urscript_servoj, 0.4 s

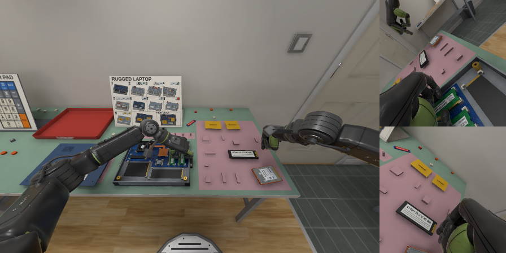R joints 92 78 -90 127 -117 69 -125, 430 -303 912, -3 -1 -100, 100 -1 -3, 0, tips 21 44 80, 17 48 125, 6 43 75, -10 41 66, -22 38 60. L joints 57 33 -65 93 93 -64 -49, 452 34 803, 4 -11 -99, 10 99 -11, 13, tips 18 -27 106, 18 -65 108, 6 -45 64, -10 -42 58, -22 -42 52. Torso joints 345. Base. Head 0 42. Camera 104 -1 1321, 74 0 -67, 0 -100 0
servoj([1.5982, 1.3600, -1.5699, 2.2241, -2.0457, 1.2123, -2.1850]) # right
rq_move(255) # right
set_thumb([0.021, 0.044, 0.080]) # right
set_index([0.017, 0.048, 0.125]) # right
set_middle([0.006, 0.043, 0.075]) # right
set_ring([-0.010, 0.041, 0.066]) # right
set_little([-0.022, 0.038, 0.060]) # right
servoj([1.0017, 0.5812, -1.1334, 1.6269, 1.6166, -1.1146, -0.8638]) # left
rq_move(220) # left
set_thumb([0.018, -0.027, 0.106]) # left
set_index([0.018, -0.065, 0.108]) # left
set_middle([0.006, -0.045, 0.064]) # left
set_ring([-0.010, -0.042, 0.058]) # left
set_little([-0.022, -0.042, 0.052]) # left
set_torso([0.345])
set_base([0.000, 0.000, 0.0000])
set_head([0.0000, 0.7342])

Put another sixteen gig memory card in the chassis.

servoj([1.5990, 1.3606, -1.5695, 2.2250, -2.0452, 1.2129, -2.1851]) # right
set_ring([-0.010, 0.040, 0.066]) # right
servoj([1.0105, 0.5797, -1.1344, 1.6318, 1.6125, -1.1250, -0.8491]) # left
rq_move(198) # left
set_thumb([0.017, -0.020, 0.107]) # left
set_index([0.017, -0.072, 0.107]) # left
set_middle([0.006, -0.044, 0.065]) # left
set_ring([-0.010, -0.041, 0.058]) # left
set_little([-0.021, -0.041, 0.053]) # left
